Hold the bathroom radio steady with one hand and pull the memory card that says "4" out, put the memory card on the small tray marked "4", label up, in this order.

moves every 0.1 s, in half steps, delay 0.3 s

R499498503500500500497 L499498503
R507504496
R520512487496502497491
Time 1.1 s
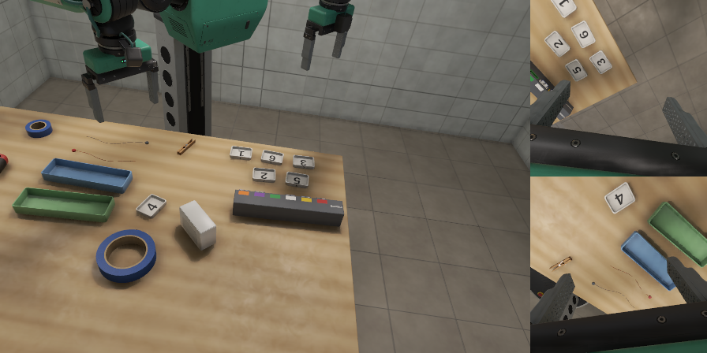C542 R441610410500600500428500431110e359558455 L546597461500600500571500570110e588555543

R538522470495504496500e538466477
R558532455493504495500e561444470
R571540446493504495493
R576544443492504493500
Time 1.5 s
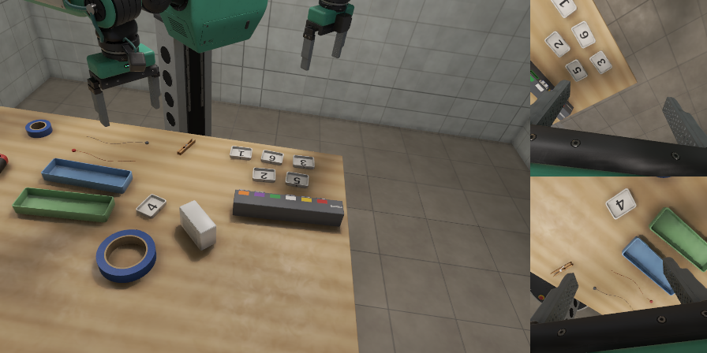C542 R444612408501600499427500432101e361557454 L545597461500600501571500570110e588555543

R577544440491504491494
R575544441490506490500
R573546442491506491494
R573550442491506491500
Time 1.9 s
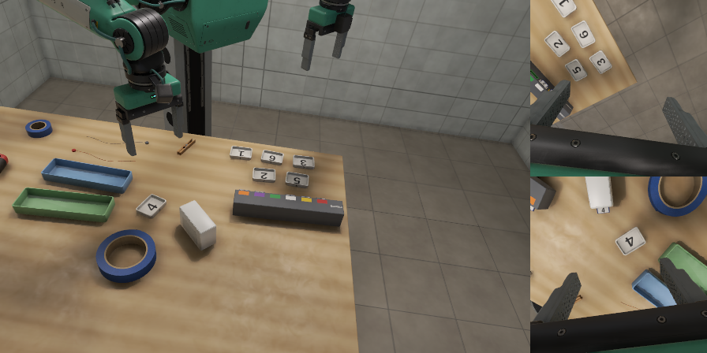C542 R459622395504600494425499434088e376546446 L546597461500600501571500570110e588555543

R564554450491504491495
R547558461491504491500
R529554478492504493500
R511542492
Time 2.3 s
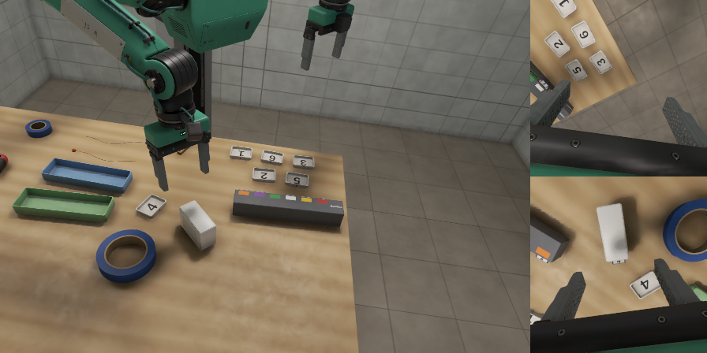C542 R474633382509599488422499437077e394543437 L546597461500600500571500570110e588555543

R503524501
L500498504
R499498503499500498497
R499496503499500498497
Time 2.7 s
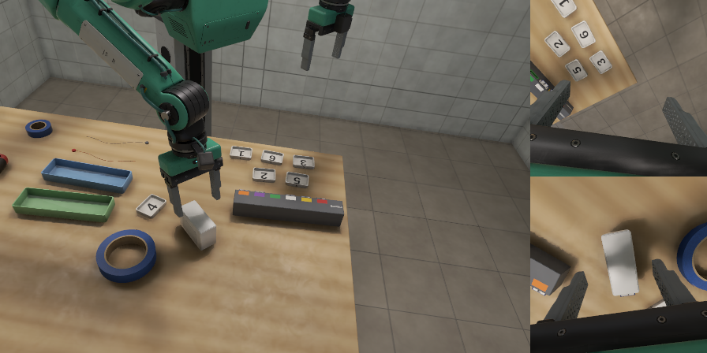C542 R480644378512598484421500439077e403547433 L546597461500600501571500570110e588555543

R499498503
hold
hold
hold
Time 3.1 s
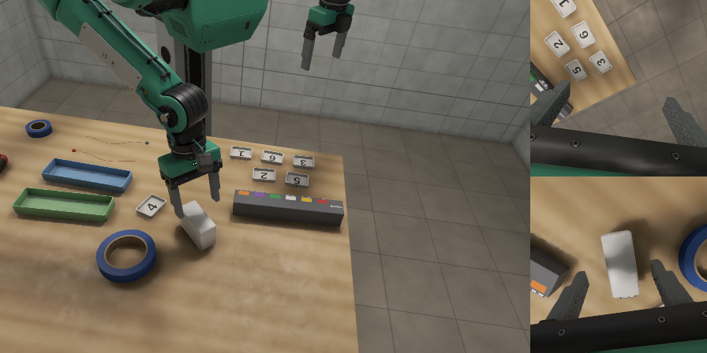C542 R480645378513598484421500439074e403547433 L546597461500600501571500570110e588555543

hold
hold
R500494504
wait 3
R500514500500500500495
R498532496500500500484
R498542496
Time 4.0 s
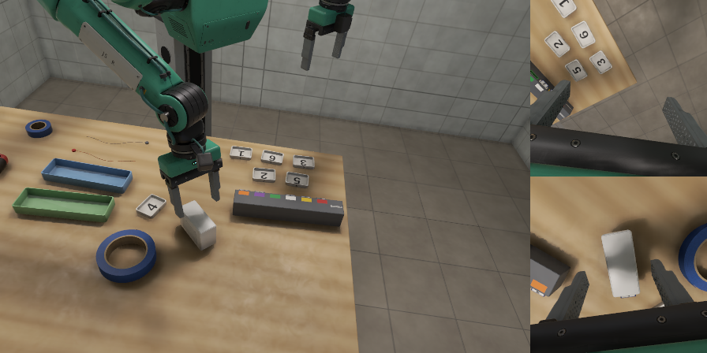C542 R480644378513598484421500439074e403547433 L546597461500600501571500570110e588555543

R499540498498500501494
R501532502
R500520504
R500508504
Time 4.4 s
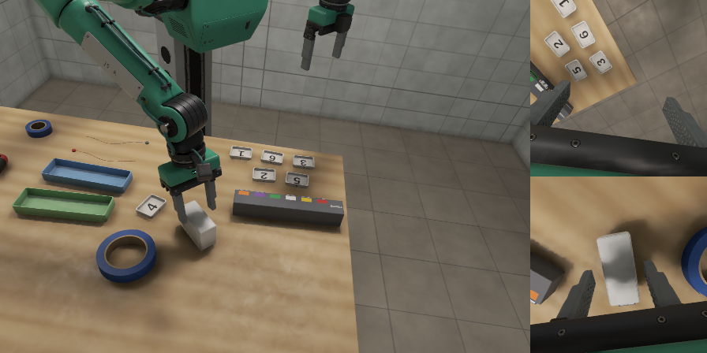C542 R479652377513598484421500439052e406550431 L546597461500600501571500570110e588555543

hold
R499498503
R499498503500500500483
hold
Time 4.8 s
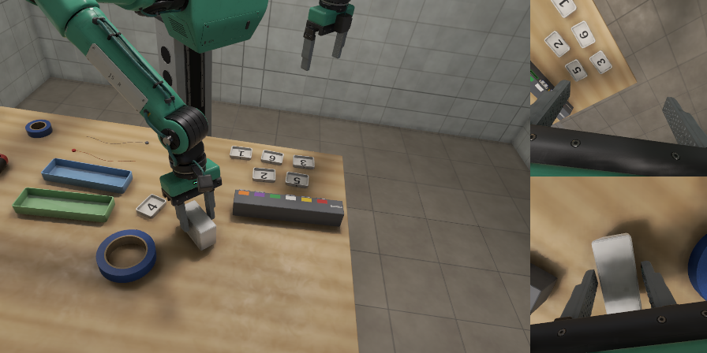C542 R479656377512598483421499439052e407551430 L546597461500600501571500570110e588555543

hold
hold
hold
R499496503500500500493
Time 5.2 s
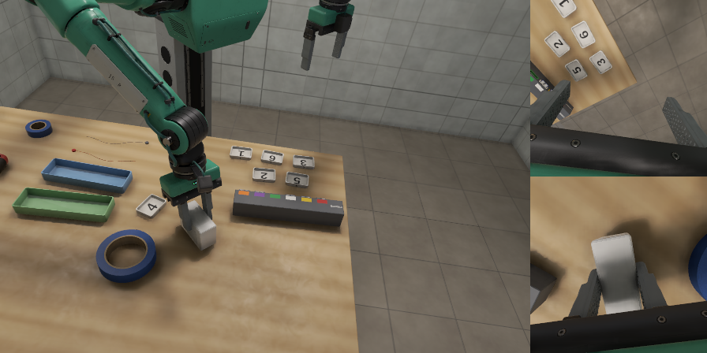C542 R479656377512598483421499439039e407552430 L546597461500600501571500570110e588555543

R499496503500500500504
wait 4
R501478502500498500500 L486510494498492505497
R499460507500492500500 L468524483497482511490
R498450530501476502500 L444542469495470516500
R498450556502458504500 L426554456496458522494
R499464573502448504500 L417560452498454526500
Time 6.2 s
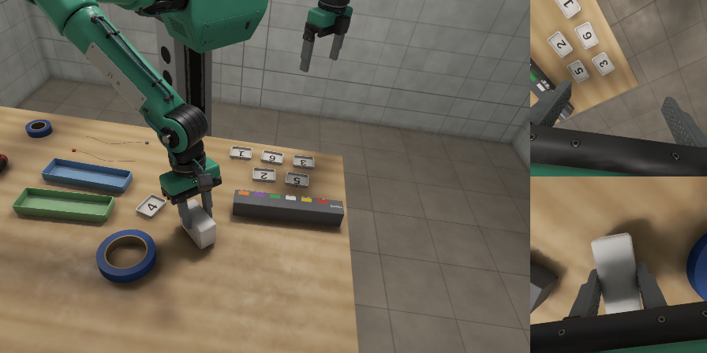C542 R479654377512598484422500438039e406551430 L544599460497600500568502573100e587555543

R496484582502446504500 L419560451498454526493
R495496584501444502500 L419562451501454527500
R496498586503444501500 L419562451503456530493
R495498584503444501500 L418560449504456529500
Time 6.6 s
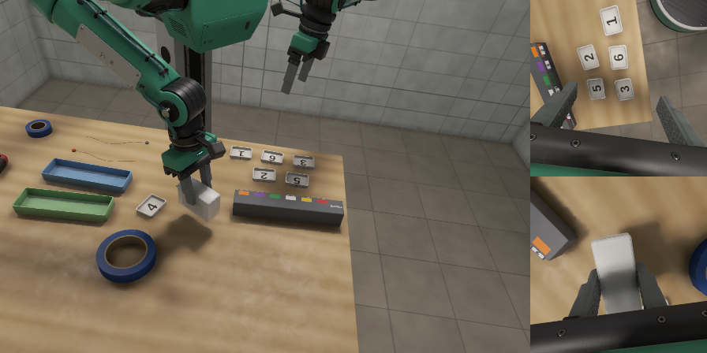C542 R479646391515598490449499414039e396549434 L526613448480598494538513592087e581567533

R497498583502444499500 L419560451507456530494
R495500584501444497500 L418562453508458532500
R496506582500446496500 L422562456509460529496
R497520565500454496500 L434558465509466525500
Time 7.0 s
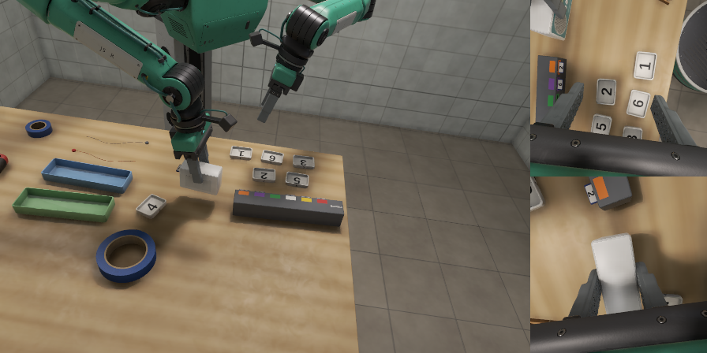C542 R479646407517599497484500401039e390552436 L510625438464593490507514599074e575576527

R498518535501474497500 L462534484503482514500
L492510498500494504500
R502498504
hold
